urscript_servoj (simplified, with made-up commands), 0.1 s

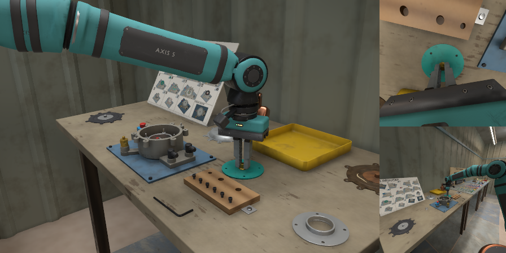R joints 24 22 88 0 71 -42, 774 -328 19, 0 0 -100, -30 95 0, 11. Base. Camera 194 -791 383, 62 70 -34, 74 -68 -5
servoj([0.4262, 0.3812, 1.5314, 0.0002, 1.2377, -0.7289])
rq_move(230)
set_base([0.000, 0.000, 0.0000])

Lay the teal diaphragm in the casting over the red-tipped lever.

servoj([0.4213, 0.3713, 1.5278, 0.0003, 1.2507, -0.7240])
rq_move(236)
set_base([0.000, 0.000, -0.0001])
